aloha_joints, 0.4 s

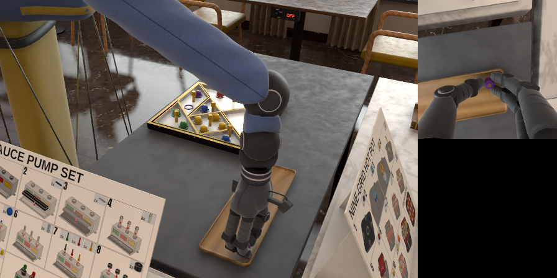R joints 88 69 -123 73 -58 6 -138, 657 -806 33, -3 -4 -100, -58 -81 5, 11, tips 0 -17 176, 15 16 178, -15 18 178. Torso joints 830. Base. Camera 590 -1496 737, -3 85 -53, 100 5 2
[1.532, 1.197, -2.145, 1.273, -1.008, 0.111, -2.401, 0.08, 0.000, -0.017, 0.176, 0.015, 0.016, 0.178, -0.015, 0.018, 0.178, 0.830, 0.000, 0.000, 0.000]

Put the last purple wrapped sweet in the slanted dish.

[1.632, 1.245, -2.132, 1.379, -1.122, 0.062, -2.368, 0.00, 0.000, -0.010, 0.174, 0.015, 0.010, 0.176, -0.015, 0.012, 0.176, 0.829, 0.000, 0.000, 0.000]
